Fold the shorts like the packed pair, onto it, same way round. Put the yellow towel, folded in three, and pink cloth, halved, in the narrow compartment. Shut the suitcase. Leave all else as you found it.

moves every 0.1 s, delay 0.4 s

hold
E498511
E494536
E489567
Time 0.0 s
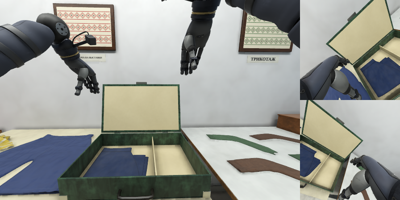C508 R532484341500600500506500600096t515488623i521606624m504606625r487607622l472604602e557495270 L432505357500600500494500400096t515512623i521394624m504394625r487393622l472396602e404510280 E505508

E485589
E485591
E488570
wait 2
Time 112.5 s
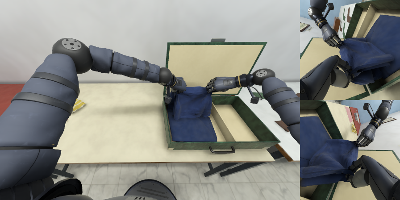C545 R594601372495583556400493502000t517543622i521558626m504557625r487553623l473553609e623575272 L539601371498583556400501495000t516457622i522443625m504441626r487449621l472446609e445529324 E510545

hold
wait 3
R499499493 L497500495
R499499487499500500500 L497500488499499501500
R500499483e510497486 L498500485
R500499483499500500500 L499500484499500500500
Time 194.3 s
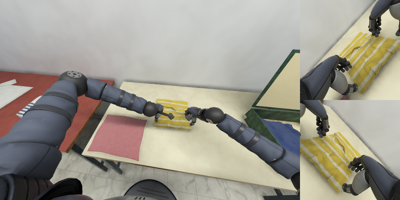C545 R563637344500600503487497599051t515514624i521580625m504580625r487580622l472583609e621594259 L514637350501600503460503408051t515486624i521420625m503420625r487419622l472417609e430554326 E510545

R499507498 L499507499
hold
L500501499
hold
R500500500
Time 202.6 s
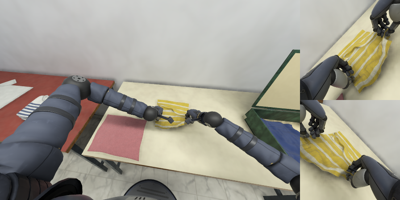C545 R563642344499600505487494599000t516545621i521559625m504558624r487554621l472557609e621596257 L514643350502600505462506408004t515462624i521443625m504443625r487444622l472440609e431559326 E510545

L502501500t500502500i500497500m500497500r500497500l500498500
L502501500t500508500i500493500m500492500r500492500l500492500
L501502500t500503500i500497500m500497500r500497500l500498500
L501502500t500508500i500493500m500493500r500493500l500492500
L501502500t501502500i500498500m500498500r500498500l500499500
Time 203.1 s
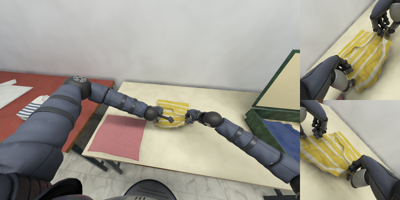C545 R563642344499600505487494599000t516545621i521559625m504558624r487554621l472557609e620596257 L514643350502600505462505408025t515473624i521433625m504433625r487433622l472431610e431559326 E510545

Lt501508500i500493500m500493500r500493500l501492500
L501501500t500501500i500498500m500498500r500498500l501498500
L501502500t500508500i500492500m500493500r500493500l500492499
L500502500m500494500r501494500
L500503500
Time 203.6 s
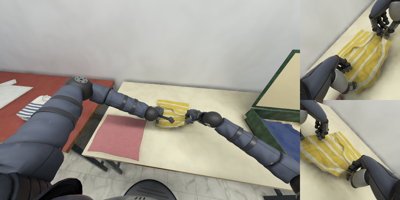C545 R563642344499600505487494599000t516545621i521559625m504558624r487554621l472557609e621596257 L515644350502600505462505408039t515480624i521426625m504426625r487426622l472424610e432560326 E510545

L500504500
L500505500
L500506500
L500507500
L500507500
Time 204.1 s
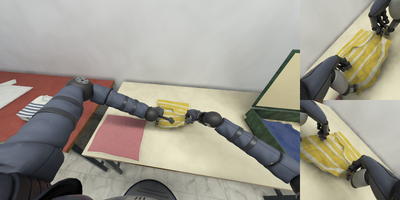C545 R563642344499600505487494599000t516545621i521559625m504558624r487554621l472557609e621596257 L515646350502600505462505408055t515488624i521418625m504418625r488417622l472416609e433561326 E510545

L500506500
L500504500
L499504500
hold
L499504500
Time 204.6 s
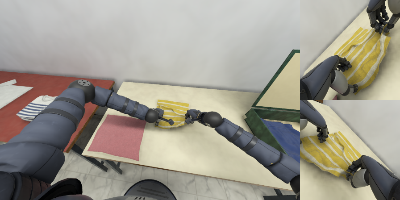C545 R563642344499600505487494599000t516545621i521559625m504558624r487554621l472557609e620596257 L515649350502600505462505408056t515488624i521418625m504417625r488417622l472416609e433563326 E510545

L499504500500500500500
Lt501498500i500501500m500501500r500501500l500501500
Lm500502500r500502500
Lt501497500m500501500r500501500l500502500
L499504500501500500500t501496500i500501500r500506500l500505500
Lt501489500i500505500m500502500
L499504500502500499500t501498500i500501500m500501500l500504500
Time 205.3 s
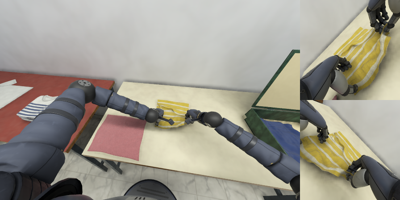C545 R563642344499600506487494599000t516545621i521559625m504558624r487554621l472557609e621596257 L516649350502600504462504408056t514488624i521418625m504418625r488417622l472416609e433564326 E510545

Lt501491500i500504500m500503500r500503500l500503500
Lt501498500m500504500r499500500l501500500
L499505500501500500500t501495500i500503500m500502500r499503500l501502500
L499505501502500500500t501489499i500506499m500503499r500503500l500503500
Lt501498500i500502500m500501500r500504500l500504500
L499505500501500499500t501491499i500505499m500504499r500504500l500504500
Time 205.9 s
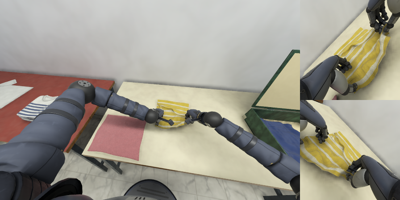C545 R563642344499600506487494599000t516545621i521559625m504558624r487554621l472557609e621596257 L516649350503600505462506408049t514485624i521421626m504420625r488424622l472422609e433564326 E510545

Lt502485497i500508498m500506499r500504500l500504500
Lt502486498i500508499
Lt501493499r500503500l500503500
Lt500502502i500501501m500502501r500504500l500504500
Lt500505502m500502501r500504500l500504500
